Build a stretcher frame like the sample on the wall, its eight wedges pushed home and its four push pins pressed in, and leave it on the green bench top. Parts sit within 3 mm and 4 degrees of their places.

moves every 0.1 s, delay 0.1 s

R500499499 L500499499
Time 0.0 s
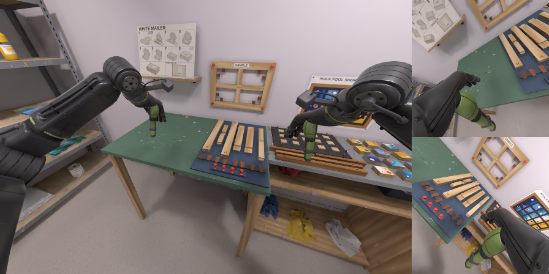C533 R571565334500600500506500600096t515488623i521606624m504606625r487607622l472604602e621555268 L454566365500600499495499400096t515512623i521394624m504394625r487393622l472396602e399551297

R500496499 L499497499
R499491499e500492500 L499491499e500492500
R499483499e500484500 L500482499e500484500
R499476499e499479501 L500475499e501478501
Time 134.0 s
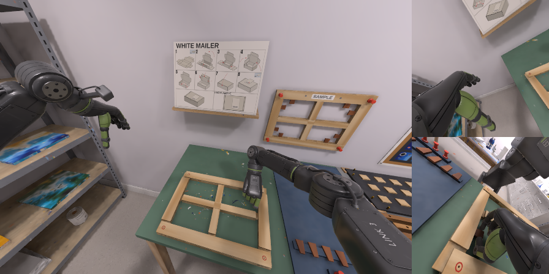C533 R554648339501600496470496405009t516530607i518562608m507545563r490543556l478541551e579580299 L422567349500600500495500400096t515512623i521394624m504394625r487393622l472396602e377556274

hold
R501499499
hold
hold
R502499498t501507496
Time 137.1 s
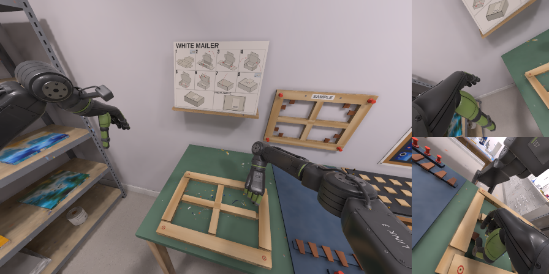C533 R555643339501600496463496407011t517528606i517566608m507543574r490540566l479539560e584578298 L422567349500600500495500400096t515512623i521394624m504394625r487393622l472396602e377556274

R504478497500502500500e509487499
R518480488501508500500
R534488478501515500500
R543494471500520501500
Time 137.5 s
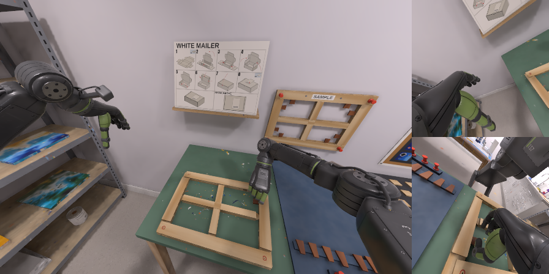C533 R560636336501600497456497410014t517526606i517568607m507543574r490540566l479539560e591574296 L422567349500600500495500400096t515512623i521394624m504394625r487393622l472396602e378556274

R546498469500522501500
R547499469501522500500e547494456
R547499469501522500500e541493455
R546498469500522500500e535493453
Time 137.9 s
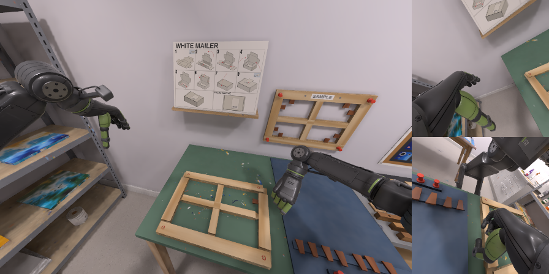C533 R580635323499600498430498429014t517526606i517568607m507543574r490540566l479539560e613573278 L422567349500600500495500400096t515512623i521394624m504394625r487393622l472396602e377556274

R545499469500522500500
R545499470501522499500
R546499470501523499500
R546499469500522500500
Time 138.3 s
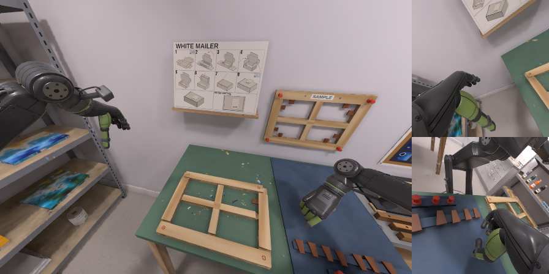C533 R599635310499600500410499457014t517526606i517568607m507543574r490540566l479539560e627570256 L422567350500600500495500400096t515512623i521394624m504394625r487393622l472396602e377556274

R546499469500522500500
R545499470501522499500
R545499470501522499500
R545499470500522499500
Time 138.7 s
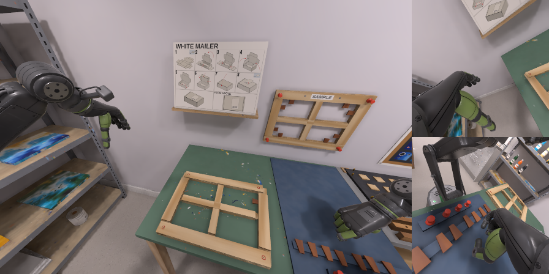C533 R620635297499600501401499489014t517526606i517568607m507543574r490540566l479539560e632565236 L422567350500600500495500400096t515512623i521394624m504394625r487393622l472396602e377556275

R544499470500521499500
R540503473500519499500
R533507477500517499500
R519513487500510499500
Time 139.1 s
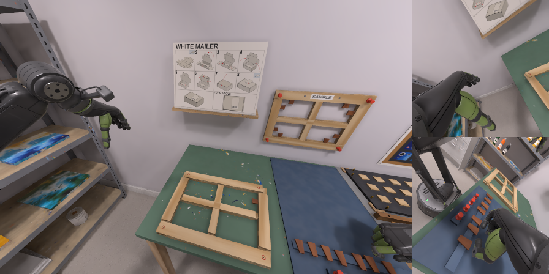C533 R638637285500600501402500520014t517526606i517568607m507543574r490540566l479539560e633561223 L422567350500600500495500400096t515512623i521394624m504394625r487393622l472396602e377556275

R506516495
R499511499
R499503500
hold
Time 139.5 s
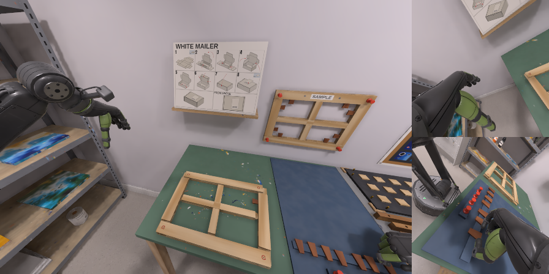C533 R641642282501600501403501525014t517526606i517568607m507543574r490540566l479539560e633561223 L422567350500600500495500400096t515512623i521394624m504394625r487393622l472396602e377556275

hold
hold
R499499499
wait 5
R498498500
hold
